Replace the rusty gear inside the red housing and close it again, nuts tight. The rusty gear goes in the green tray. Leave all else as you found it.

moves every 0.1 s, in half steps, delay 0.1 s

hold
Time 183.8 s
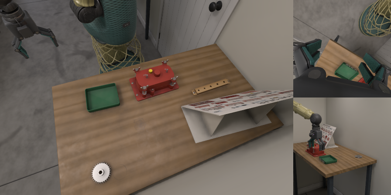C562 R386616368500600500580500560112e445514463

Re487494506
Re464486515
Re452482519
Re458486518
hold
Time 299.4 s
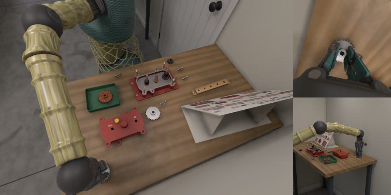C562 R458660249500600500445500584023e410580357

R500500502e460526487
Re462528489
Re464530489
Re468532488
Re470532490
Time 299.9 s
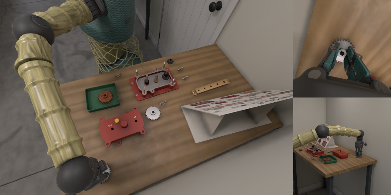C562 R458660249500600500445500583023e402586355

Re472534490
R500500502e474536489
Re476536489
R500490502
R501476504e496504499
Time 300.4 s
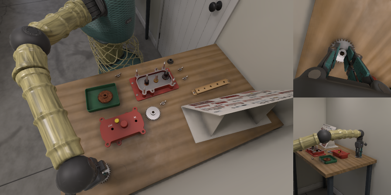C562 R458659249500600500445500584023e395595352

R508450515e495486505
R519424534500502500500e489468512
R532412556500504500500e482458517
R543418575498504502500
R553436592500504502500
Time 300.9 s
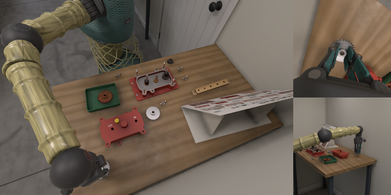C562 R460647254501600500446500584023e391589355

R559458603500504500500
R557474605502504500500e465486513
R555482604502504500500e471492510
R550486600502506500500e477490509
R548488598
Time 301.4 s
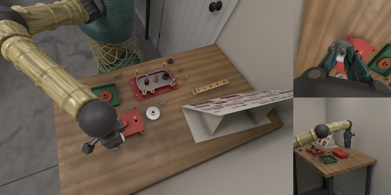C562 R474636280500600499450501586023e383580360

R545488595504504497500
R545490593504506497500
R550488596504506499500e502480512
R553482604502504500500e508478511
R555482606502504500500e512474513
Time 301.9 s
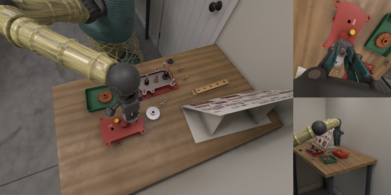C562 R487633306500600499454501589023e381574364

R557486603502504500500e518472512
R554494602502504500500e522472511
R550498600502506500500e524472513
R553498604502506500500e528472514
R553500604502504500500e534470513
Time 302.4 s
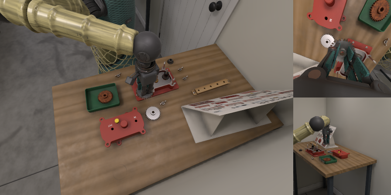C562 R501631334500600499458501591023e385566367

R552502600502504500500e538470515
R549502594502506500500e538472515
R541502577
R527500551500504500500
R516500528
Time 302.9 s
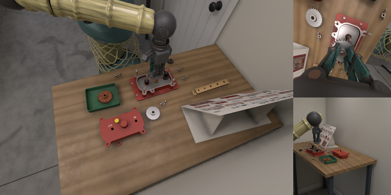C562 R514631359500600499462500592023e395558371

R508500511502502500500
hold
hold
hold
hold
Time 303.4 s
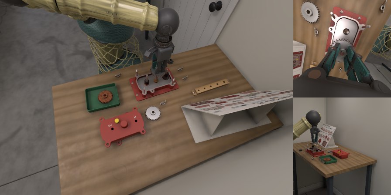C562 R516632362500600500463500593023e397557372

R498512500
R496528501
R496542501500500498500
R498546502e500518486
R500538502e502516488
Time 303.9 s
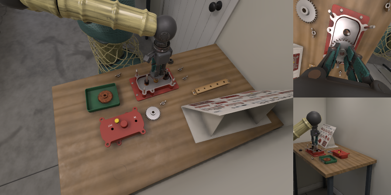C562 R515641362500600500463500593023e397559370

R500526502e505510493
Re504504497
R500500502
hold
hold
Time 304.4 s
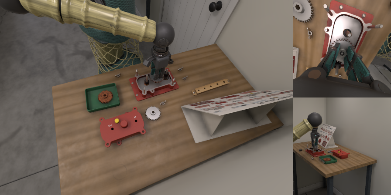C562 R515644362501600500463500593023e397561369

R500506502
R500516502
R500524502
R500524500
R500520500
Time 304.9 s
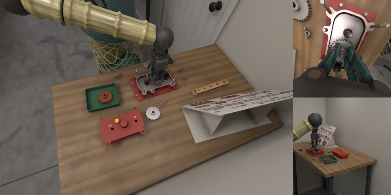C562 R515649362500600500463500593023e398561369

R500514502
R500506502
hold
hold
R500502502500500500521
hold
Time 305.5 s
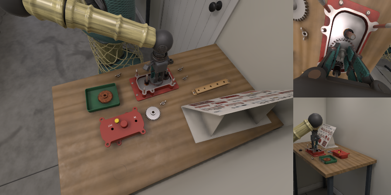C562 R515652362501600500463500593023e399562368

hold
hold
hold
hold
R500484500e498502498
R500468500
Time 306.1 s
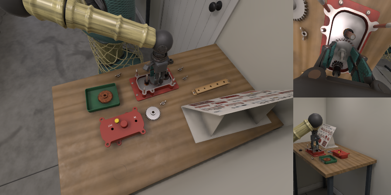C562 R515652362501600500463500593044e399562368

R500442500
R501424504
R506426511e498478516
R513446524e510482513
R530472544e528478516
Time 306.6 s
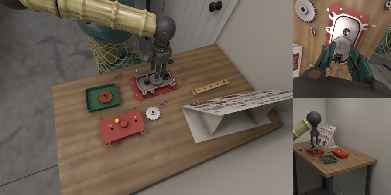C562 R515637363501600500463500593044e397558371

R544488569e545474518
R552496586e555472521
R553498592e562470524
R555502593e564472526
R555506591e566476525
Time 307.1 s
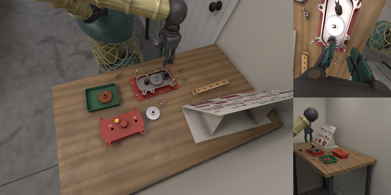C562 R527633381500600499463501593044e409551376

R547526580e561486520
R537548564e558496510
R526570543e550510499
R518580526e544516494
R508566515e529516492
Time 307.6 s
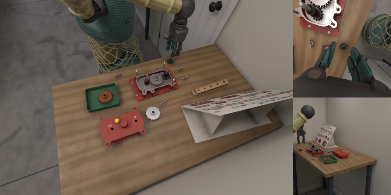C562 R538643400500600499463501593044e425548381

R503540510e517510494
R501518506
R502506502
hold
hold
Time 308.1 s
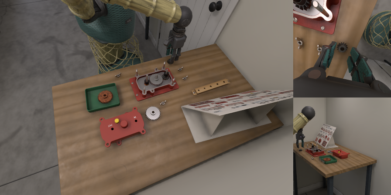C562 R539653403500600500463500593044e430550380

R498498500
hold
R498500498
hold
hold
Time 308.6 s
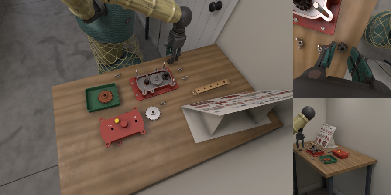C562 R539653402501600500463500593044e430550380

hold
R498506502
R498514500
R498522500
R498526500
R498526502
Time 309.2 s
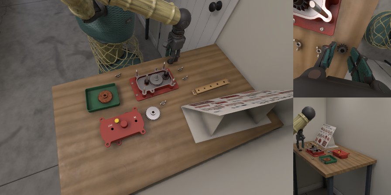C562 R539656402500600500463500593044e430551379

R500520500
R500510500
hold
R500500500500500500460
R500500500500500500460
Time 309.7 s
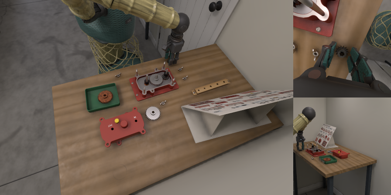C562 R538660402500600500463500593044e432551379

R500500500500500500460
hold
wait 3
R502498502
R502500502
R502500502
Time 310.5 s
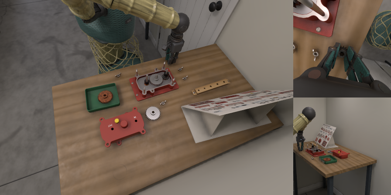C562 R539660402500600500463500593024e432551379

hold
hold
R500488500
R500470498e488498500
R497444494e476492503
